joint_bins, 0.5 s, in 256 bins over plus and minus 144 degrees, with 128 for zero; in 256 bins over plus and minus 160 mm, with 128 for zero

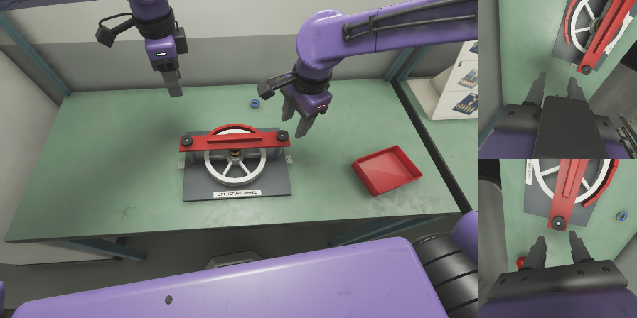R joints 157 31 27 121 -26 -69 134, 420 -192 173, 0 0 -100, 94 33 0, 46. L joints 140 9 41 82 -8 -86 -21, 533 71 234, 0 0 -100, -100 -5 0, 46. Torso joints 719. Base. Head -9 61. Camera 115 -10 597, 48 -8 -87, -16 -99 0

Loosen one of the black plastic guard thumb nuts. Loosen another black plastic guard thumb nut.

127 126 128 128 129 130 131 125 122 137 139 136 116 125 90 124 128 128 128 128 128 128
